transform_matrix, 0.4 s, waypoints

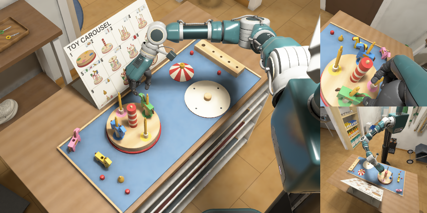R 442 -398 190, -9 11 -99, 80 59 0, 17, tips 15 25 124, 15 69 125, 7 43 72, -10 40 65, -22 39 58. Base. Camera 392 365 1193, -1 -56 -83, -100 2 1
matrix: -0.588 0.804 -0.086 0.442 0.796 0.594 0.114 -0.398 0.143 -0.002 -0.990 0.190; gripper: 0.017; thumb: 0.015 0.025 0.124; index: 0.015 0.069 0.125; middle: 0.007 0.043 0.072; ring: -0.010 0.040 0.065; little: -0.022 0.039 0.058
base: 0.000 0.000 0.000

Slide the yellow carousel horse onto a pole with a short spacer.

matrix: -0.352 0.935 -0.047 0.454 0.925 0.355 0.133 -0.376 0.141 0.003 -0.990 0.214; index: 0.015 0.068 0.125; middle: 0.007 0.043 0.074; ring: -0.010 0.041 0.066; little: -0.021 0.039 0.060
